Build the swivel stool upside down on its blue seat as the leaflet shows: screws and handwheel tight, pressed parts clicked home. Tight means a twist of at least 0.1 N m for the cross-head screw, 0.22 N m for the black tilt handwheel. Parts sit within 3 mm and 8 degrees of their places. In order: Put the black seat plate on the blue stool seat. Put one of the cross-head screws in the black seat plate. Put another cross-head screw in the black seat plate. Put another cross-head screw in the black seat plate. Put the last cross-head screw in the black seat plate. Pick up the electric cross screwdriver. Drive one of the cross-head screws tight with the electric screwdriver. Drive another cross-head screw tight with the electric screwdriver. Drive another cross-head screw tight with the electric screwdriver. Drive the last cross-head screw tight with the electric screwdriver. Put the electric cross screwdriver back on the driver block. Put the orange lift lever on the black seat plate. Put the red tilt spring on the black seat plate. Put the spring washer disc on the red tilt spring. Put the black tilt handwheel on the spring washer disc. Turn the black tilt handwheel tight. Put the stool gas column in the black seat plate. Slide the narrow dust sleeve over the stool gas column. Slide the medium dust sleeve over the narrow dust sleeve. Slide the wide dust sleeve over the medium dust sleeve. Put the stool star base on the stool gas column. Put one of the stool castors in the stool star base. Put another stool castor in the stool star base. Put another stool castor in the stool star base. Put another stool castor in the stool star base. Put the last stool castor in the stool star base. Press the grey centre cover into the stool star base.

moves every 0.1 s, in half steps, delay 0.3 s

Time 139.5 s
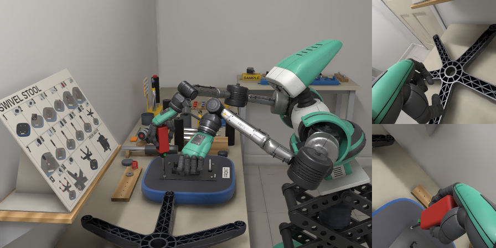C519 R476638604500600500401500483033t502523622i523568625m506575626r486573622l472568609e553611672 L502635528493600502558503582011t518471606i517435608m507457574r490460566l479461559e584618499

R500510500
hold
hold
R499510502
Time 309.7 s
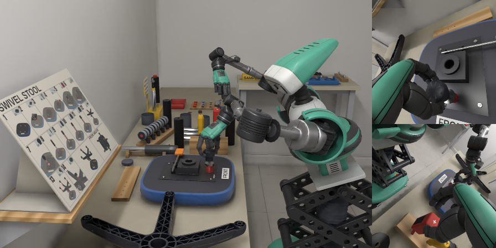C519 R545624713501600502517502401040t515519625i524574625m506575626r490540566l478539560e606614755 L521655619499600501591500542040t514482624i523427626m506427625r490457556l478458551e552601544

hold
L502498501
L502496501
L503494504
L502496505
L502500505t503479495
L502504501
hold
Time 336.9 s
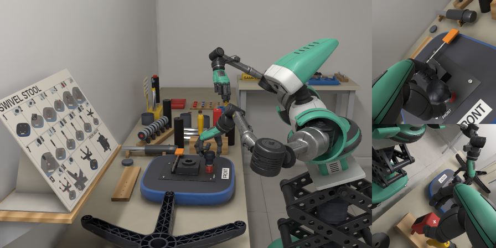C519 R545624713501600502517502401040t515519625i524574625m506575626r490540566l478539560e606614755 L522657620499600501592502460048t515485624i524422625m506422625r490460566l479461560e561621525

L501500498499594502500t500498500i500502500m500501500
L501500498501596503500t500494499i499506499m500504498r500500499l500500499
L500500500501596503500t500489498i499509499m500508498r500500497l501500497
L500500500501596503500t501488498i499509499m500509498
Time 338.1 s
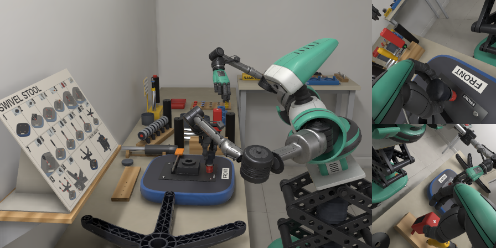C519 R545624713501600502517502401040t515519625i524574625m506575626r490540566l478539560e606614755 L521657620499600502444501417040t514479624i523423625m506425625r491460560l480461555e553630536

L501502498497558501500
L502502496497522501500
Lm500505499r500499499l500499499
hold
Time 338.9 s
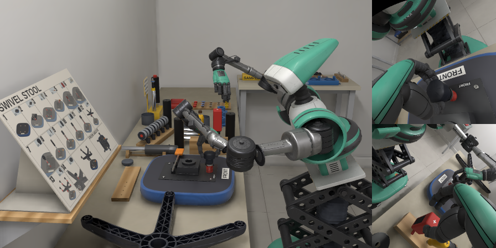C519 R545624713501600502517502401040t515519625i524574625m506575626r490540566l478539560e606614755 L522657620499600503401499484040t515481624i524425625m505427625r490459556l478459551e544630555

L502498501500500500500
hold
hold
hold
L501500498t501486498m500504499
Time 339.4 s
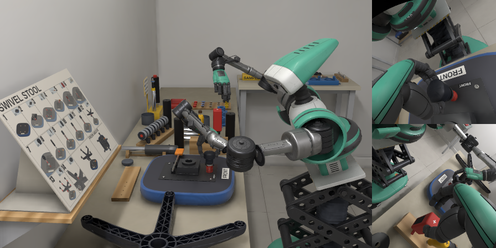C519 R545624713501600502517502401040t515519625i524574625m506575626r490540566l478539560e606614755 L522657621500600504401501484040t516481624i524425625m506427625r490457556l478458551e544631555

L502500496496496503500t501493500i499502500m500502500
L501502494495488502500t500501500i500499500m500499500e503486484
L501502494497456501500e512482457
L498502495498420499500t501501500i500498500m500498500
L498500495499404497500t502502500i500498500m500498500
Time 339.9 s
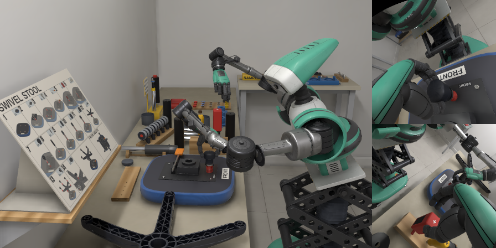C519 R545624713501600502517502401040t515519625i524574625m506575626r490540566l478539560e606614755 L522657621499600503402500483041t515482624i524425625m506427625r490457556l478458551e544631555

L499498497501400498500t501503500i500496500m500497500
L498498499501400498500t500505500i500494500m500493500r500501502l500500502
L498498499501400498500i500496500m500493499r500502506l501502505
L499498497503400499500m501496500r500501505l501503505
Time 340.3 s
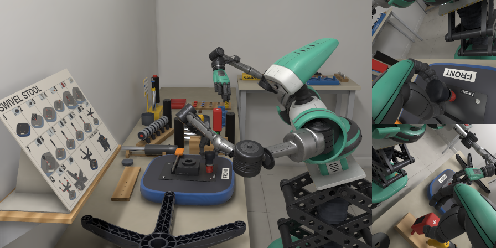C519 R545624713501600502517502401040t515519625i524574625m506575626r490540566l478539560e606614755 L522657620499600501426500433046t516484624i524422625m506423626r490457556l478458551e548629543

L501496498503402499500r500501503l501502505e549482439
L503498499503402499500r500502503l500500503
L502498501501402498500m500501500r500502503l500500502
L502500501502404496500r500501503l500500502
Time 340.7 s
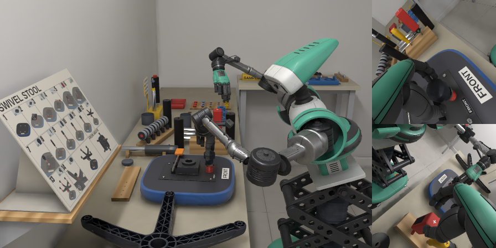C519 R545624713501600502517502401040t515519625i524574625m506575626r490540566l478539560e606614755 L522657620498600501490501401056t515488624i524418625m506417625r490459561l479460556e558630528

L502498501502404496500r500500502
L502498501501404498500
L502498501501408498500r500499501e471480528
L499498502502442501500r500499501
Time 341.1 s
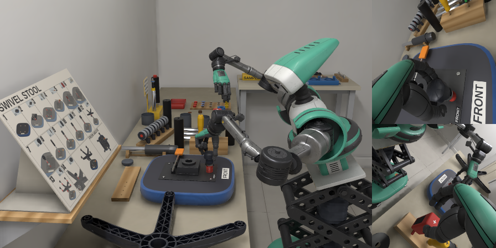C519 R545624713501600502517502401040t515519625i524574625m506575626r490540566l478539560e607614755 L522658620499600501558501419056t515489624i524418625m506417625r490461564l478461559e565626521

L499500502500478500500
hold
hold
Lt500497500i500503500m500503500
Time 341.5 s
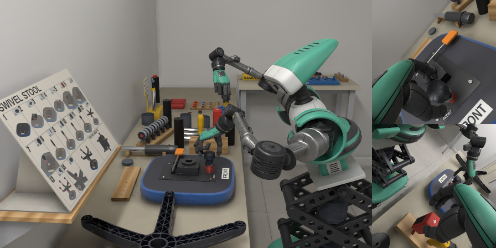C519 R545624713501600502517502401040t515519625i524574625m506575626r490540566l478539560e606614755 L521657620498600502591503459056t515489624i524418625m506418625r490460565l478461559e561623524

L504500497500502500500t500495500i500505500m500505500
L504498495500504500500i500505500m500505500
L504498497500506500500t500495500i500505500m500505500
L500500500500512500500t500496500i499500500m500505500
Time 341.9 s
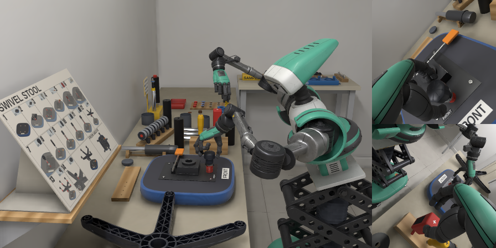C519 R545624713501600502517502401040t515519625i524574625m506575626r490540566l478539560e606614755 L522657620498600502591502459053t515487624i524419625m506419625r490460566l478461559e560623525

L500500500500544500500t500496500i499500500m500502500
L503500499499578502500t499496500m500499500
L501498498498594504500t499500500m500501500
L498498499501596503500t500496499i500504500m500505499
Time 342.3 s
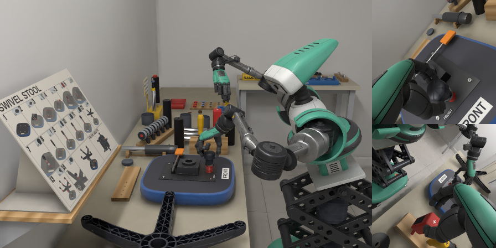C519 R545624713501600502517502401040t515519625i524574625m506575626r490540566l478539560e606614755 L522657620499600501587502451044t516482624i523422625m506424626r490460566l478461559e561623524

L498500499501596503500t501491498i500507499m500508498r500500497l500500497
L500500500500598504500t501487498i500508499m500509498l501500497
L503500499498598504500
L503500499499598502500i500508499m500509498r500500497l501499498
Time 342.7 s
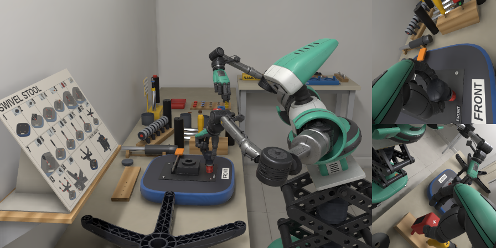C519 R545624713501600502517502401040t515519625i524574625m506575626r490540566l478539560e606614755 L522657619499600501537501407042t515480624i523422625m506424626r490460566l478461559e565626521

L504500500499598502500l501500498
L504500500499598502500r500500497l500500498
L504502500498600504500t502488497r500500497l500500498
L504502500498600504500
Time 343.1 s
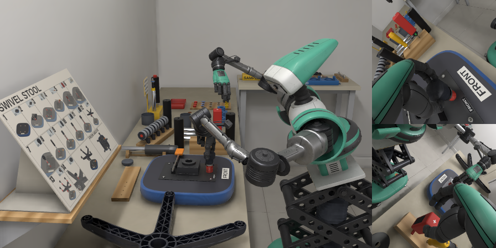C519 R545624713501600502517502401040t515519625i524574625m506575626r490540566l478539560e606614755 L522657620498600502466501406041t514479624i524423625m506424626r490460562l479460556e557630529

L503502499496598503500t504486498i499506500r499499497l500499498
L504502497496592503500
L504502497496558503500
L502502496496522503500t504485497i500504499m500506498r500499499l500499499
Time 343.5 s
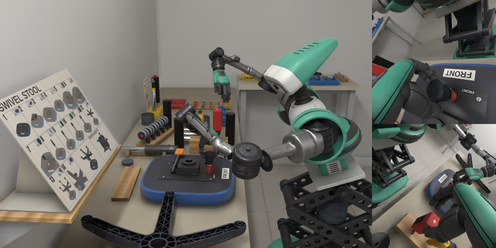C519 R545624713501600502517502401040t515519625i524574625m506575626r490540566l478539560e606614755 L522657620498600503412500452041t513481624i524425625m506426625r491460559l479460553e548632545

hold
hold
L501498498500500500500m501505499r500499499l500500499
hold
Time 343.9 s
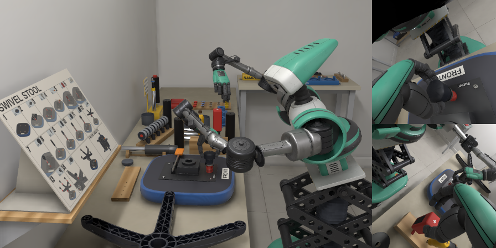C519 R545624713501600502517502401040t515519625i524574625m506575626r490540566l478539560e606614755 L522657620499600503401499486041t515482624i523425625m506427625r490459557l478459552e544631555

hold
hold
L503498499500500500500
hold
hold
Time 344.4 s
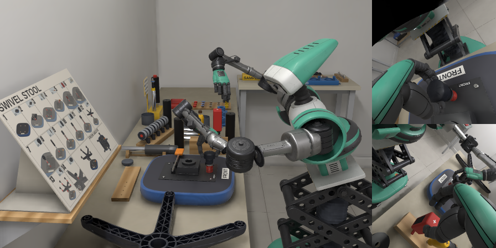C519 R545624713501600502517502401040t515519625i524574625m506575626r490540566l478539560e606614755 L522657620499600503401500486041t515481624i523425625m506426626r490458556l478458551e544631556

hold
Lt501485497r500499500
L502500496496496503500t500493499i500502500m500502499
L503502495496486503500t500501500i500499500m500499500r500501500e503490484
L503502495497454501500r500501500e514480453
L501502494498420499500t501501500i500498500m500498500
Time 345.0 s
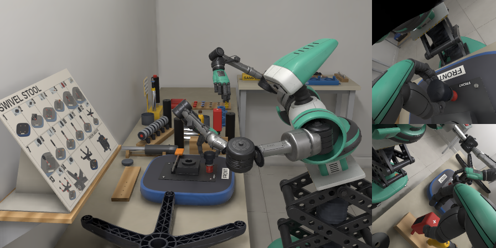C519 R545624713501600502517502401040t515519625i524574625m506575626r490540566l478539560e606614755 L522657621500600504401500486041t516481624i524425625m506426626r490457556l478458551e544632556

L498500495498404499500t501501500i500497500m500498500
L498500495499400497500t501503500i500496500m500497500
L499498497501400498500t500506500i500495500m500493500r500502502l500501501
L499496497501400498500t500505500i500497500m500493499r500501506l501502505
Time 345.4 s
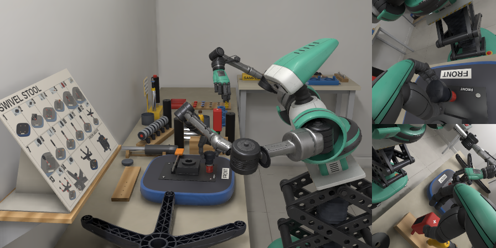C519 R545624713501600502517502401040t515519625i524574625m506575626r490540566l478539560e606614755 L522657620498600502414500449045t515484624i524423625m506424626r490458556l478458551e547630548

L499498497501400498500t500503500m500496499r500501505l501501504e550488429
L501498498503400499500i500499500l500500505
L503498499503402499500m500501500r500500502l500501504
L502496501503404499500r500500502l500501504
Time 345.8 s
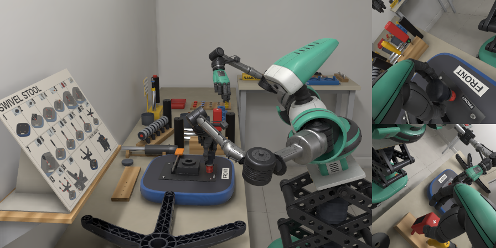C519 R545624713501600502517502401040t515519625i524574625m506575626r490540566l478539560e606614755 L522657620499600501470501405056t515488624i524418625m506417625r490460560l478460554e555631532

L502498501503404499500l501501503
L502498501502404496500r500500502
L502500501502402496500r500500502e487478514
L502500501501408498500r500500502
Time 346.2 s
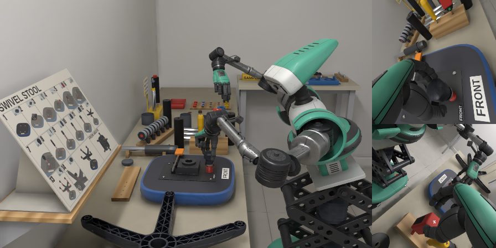C519 R545624713501600502517502401040t515519625i524574625m506575626r490540566l478539560e606614755 L522657620498600501541502409057t515489624i524418625m506417625r490460563l478461558e564628521

L502498501500442500500r500500502
L502500501500478500500
hold
L500500500
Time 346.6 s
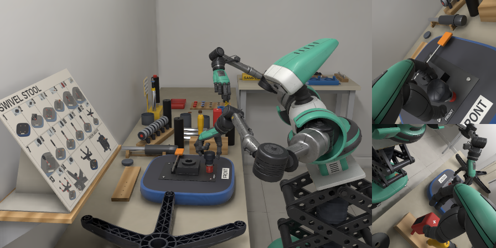C519 R545624713501600502517502401040t515519625i524574625m506575626r490540566l478539560e606614755 L522657620498600502589503454057t515489624i524418625m506417625r490460565l479461560e562624523

Lt500497500i500503500m500502500
L500498500501504498500t500495500i500505500m500505500
Lt500495500
L500500500500506500500t500495500i500505500m500505500
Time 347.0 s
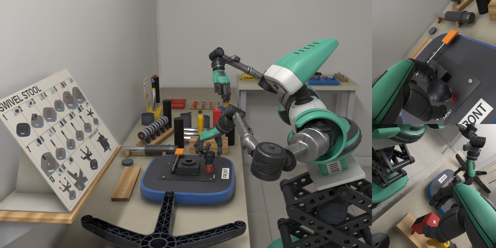C519 R545624713501600502517502401040t515519625i524574625m506575626r490540566l478539560e606614755 L522657620498600502591503458057t515489624i524418625m506417625r490460566l479461560e561624524

L500500500499512502500t500496500i500505500m500505500
L501500498499544502500t500496500
L501500498499576502500t499501500i500499500m500504500
L501498498499594502500t500498500i500501500m500501500
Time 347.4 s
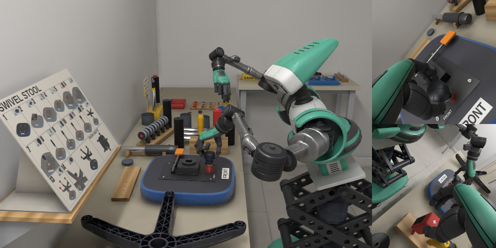C519 R545624713501600502517502401040t515519625i524574625m506575626r490540566l478539560e606614755 L522657620498600502589503454045t515483624i524423625m506423625r490460566l479461560e561624524

L501498498499598502500t500493499i500505499m500503499r500500498l500500498
L500500500501598503500t501487498i499508499m500506498r500500497l501500497
L500500500501598503500t501487498i499509499m500507498
L503500499499598502500i499510499m500508498r500500497l501499497
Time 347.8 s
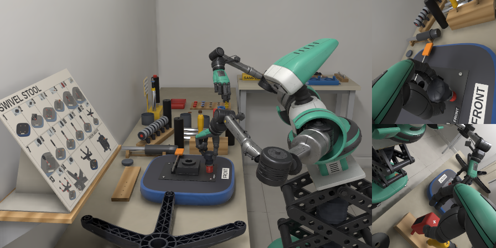C519 R545624713501600502517502401040t515519625i524574625m506575626r490540566l478539560e606614755 L522657620499600501551502414044t515482624i524422625m506424625r490460566l479461560e565626521

L503500499498598504500r500500497
L503502499498598504500l500500498
L503502499499598502500r500500497l500500498
L504502500499598502500
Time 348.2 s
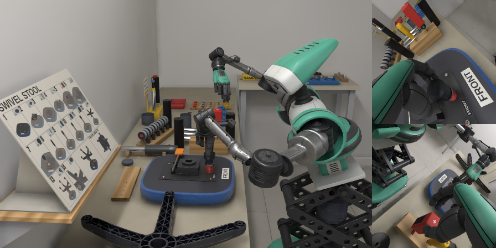C519 R545624713501600502517502401040t515519625i524574625m506575626r490540566l478539560e606614755 L521657620498600501481501402040t515479624i524423625m506425625r491460562l479461556e559630526

L504502497496598503500t503488498r499500497l500499498
L504502497496598503500
L503502499496592503500
L501502498496560503500t504486498i499507499m500506499r500499499l500499498
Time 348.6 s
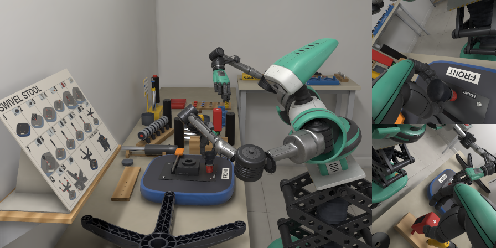C519 R545624713501600502517502401040t515519625i524574625m506575626r490540566l478539560e606614755 L522657620498600503421500439040t514480624i524424625m506426625r491460559l479460554e550633541

hold
hold
Lt502485497i500507499r500499499l500499499
L500500500500500500500
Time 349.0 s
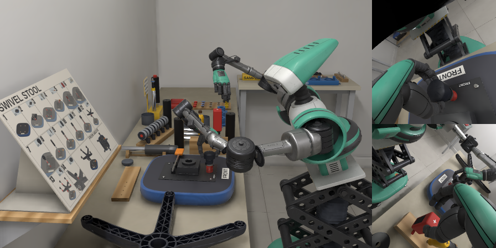C519 R545624713501600502517502401040t515519625i524574625m506575626r490540566l478539560e606614755 L522657621499600503401499488040t515481624i523425625m506427625r490459557l478459552e544632556

hold
L501500498r500498499
hold
L500500500500500500500
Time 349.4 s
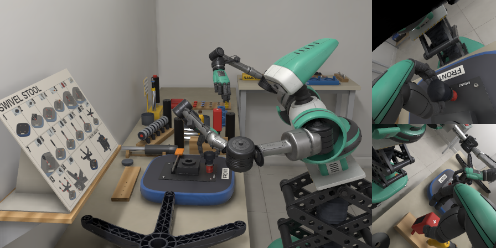C519 R545624713501600502517502401040t515519625i524574625m506575626r490540566l478539560e606614755 L522657621499600503401499488040t515481624i524425625m506427625r490458556l478458551e544631556

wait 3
Lt501487497
L502502496499498502500t501494499i500503499m500502499
L501502494497488501500t500501500i500499500m500499500e504484482
L500502496497456501500e511474454
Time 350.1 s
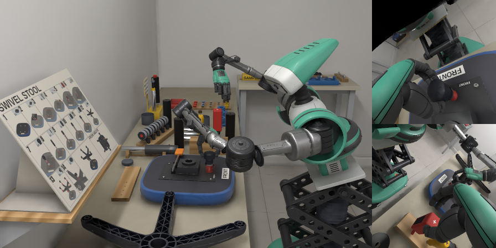C519 R545624713501600502517502401040t515519625i524574625m506575626r490540566l478539560e606614755 L521657621499600503401500488040t515481624i524425625m506426625r490457556l478458550e544631557

L500502496500422500500t501501500i500498500m500498500
L498500495502404496500t501502500i500498500m500498500e533502418
L497496496504400497500t501503500i500496500m500497500
L498496499504400497500t500506500i500493500m500494500r500501502l500501501
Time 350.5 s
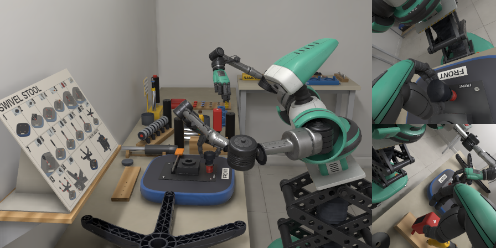C519 R545624713501600502517502401040t515519625i524574625m506575626r490540566l478539560e606614755 L522657620498600501406498467044t514483624i524423625m506425625r490457556l478458550e545628552

L500498500504402497500t500505500m500494500r500502506l501502505
L500498500502402496500i500498500m500496500r500502504l501503505
L501498498502402496500m500499500r500502507l501502506
L501496498503402499500m500501500l500500503
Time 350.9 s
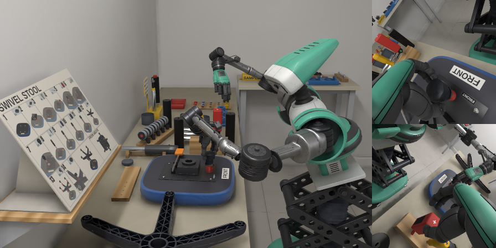C519 R545624713501600502517502401040t515519625i524574625m506575626r490540566l478539560e606614755 L521657620498600501451500413053t515487624i524418625m506419625r490457557l478458551e553629535

L502496501503402499500r500501505l500500503
L504498502504404497500e522478477
L502500501502404496500l500500502
L502500501502404496500
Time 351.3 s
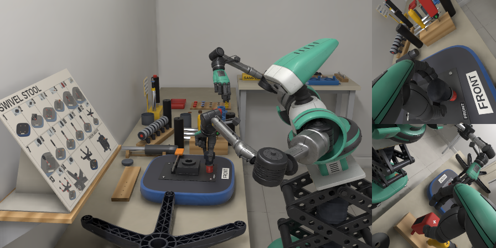C519 R545624713501600502517502401040t515519625i524574625m506575626r490540566l478539560e606614755 L521657620498600501522501402057t515489624i524417625m506417625r490460564l479461557e562628523

L501498503502408496500
L501498503501442498500
L500498500500478500500
hold
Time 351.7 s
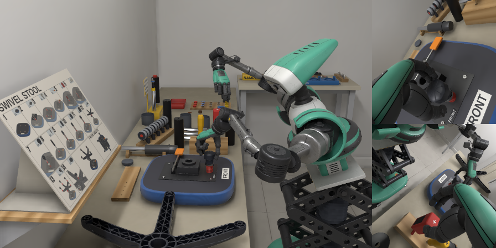C519 R545624713501600502517502401040t515519625i524574625m506575626r490540566l478539560e606614755 L522657620499600502580502440056t515489624i524417625m506418625r490460566l478461559e564624521

hold
Lt500497500i500503500m500503500
L501500498500502500500t500495500i500505500m500505500
L502500496500504500500i500505500m500505500
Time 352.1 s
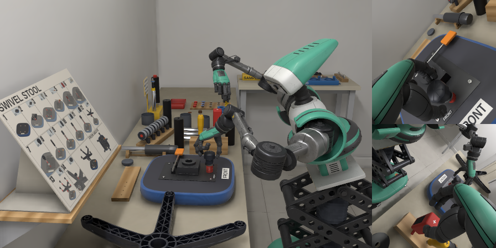C519 R545624713501600502517502401040t515519625i524574625m506575626r490540566l478539560e606614755 L522657620498600502590503456056t515489624i524417625m506418625r490460566l478461559e561623524

L502498496500506500500t500496500i500505500m500505500
L501498498500512500500t500496500i500505500m500505500
L500500500499544502500t500496500i500501500m500505500
L500500500499578502500t500496500i499500500m500501500
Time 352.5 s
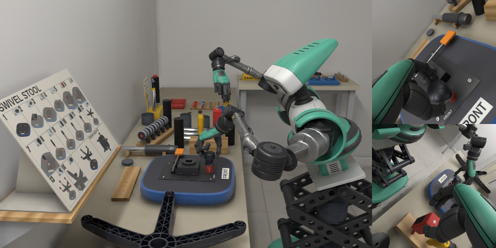C519 R545624713501600502517502401040t515519625i524574625m506575626r490540566l478539560e606614755 L522657620498600502589502454048t515485624i524422625m506422625r490460566l478461559e562623524

L501500498498594504500t500499500i499501500m500501500
L501500498500596504500t500495499i499505499m500504498r500500499l501500499
L500500500499596502500t500490498i500508499m500507498r500500497l501500497
L500500500499598502500t501487498i500509499m500509498
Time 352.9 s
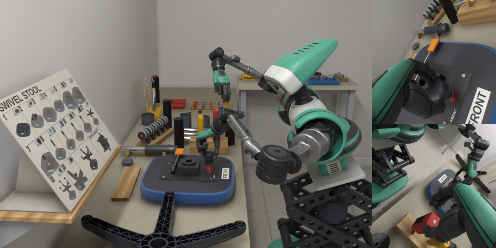C519 R545624713501600502517502401040t515519625i524574625m506575626r490540566l478539560e606614755 L522657620499600501564502423043t515481625i524422625m506425626r490460566l478461559e564625521

L503500499499598502500r500500497
L503500499498598504500t501488498i499509499r500500497l500500498
L503502499498598504500l500500498
L503502499499598502500r500500497l500499498
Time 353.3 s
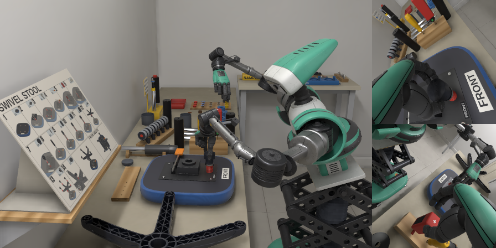C519 R545624713501600502517502401040t515519625i524574625m506575626r490540566l478539560e606614755 L521657620498600502497501400040t515479624i524423625m505425625r490460563l479461557e561629524

L504502497496598503500r500500497l501499498
L504502497496600503500
L504502497498600504500t503487498r500499498l500499498
L503502499498592504500
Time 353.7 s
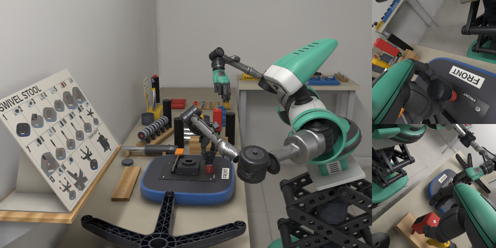C519 R545624713501600502517502401040t515519625i524574625m506575626r490540566l478539560e606614755 L521657620498600503432501427040t514480624i524424625m505425626r491460560l479460555e552632537

L501502498496558503500
L500502496496522503500t504485497i499506499r499499498l500499498
hold
hold
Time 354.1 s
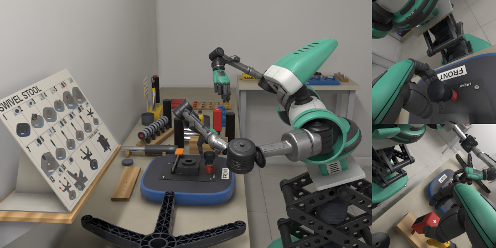C519 R545624713501600502517502401040t515519625i524574625m506575626r490540566l478539560e606614755 L522657621499600504401500486040t515481624i523425625m505427625r491459558l479459552e544632554

L501500498500500500500t503486497m501506498r500498499
hold
L501500498
hold
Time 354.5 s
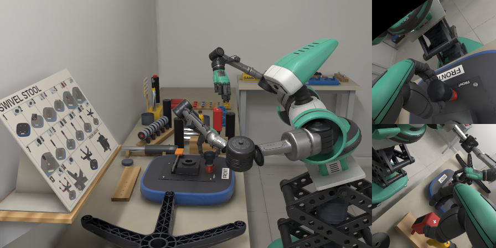C519 R545624713501600502517502401040t515519625i524574625m506575626r490540566l478539560e606614755 L522657621499600504400499490040t515481624i523425625m505427625r490459556l478458551e544631556

L501498498500500500500
hold
hold
hold
L501500498
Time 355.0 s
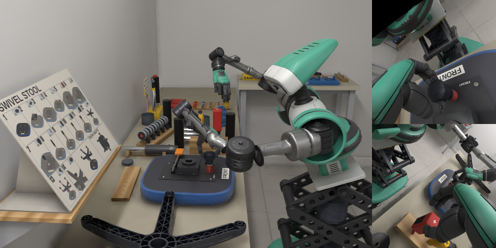C519 R545624713501600502517502401040t515519625i524574625m506575626r490540566l478539560e606614755 L522657621500600505400500491040t516481624i523425625m506427625r490457556l478458551e544631556

L502500496497496501500t501493499i500503500m500503499
L501502494495488502500t500501500i500499500m500499500e503482484
L500502496496456500500e514470453
L498500495498422499500t501501500i500498500m500498500
L498500495501404498500t501502500i500498500m500498500
L497500496504400497500t501503500i500496500m500498500
